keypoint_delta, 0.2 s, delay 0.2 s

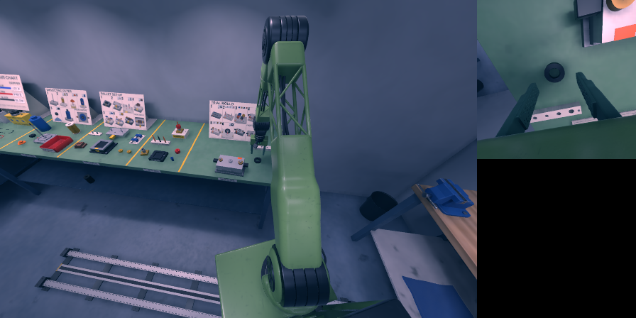R 133 771 801, 0 100 -1, -99 0 15, 70. Base. Camera 858, 0 72 69, 100 0 0

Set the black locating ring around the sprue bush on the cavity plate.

R508549506502500501502501501 B500500500
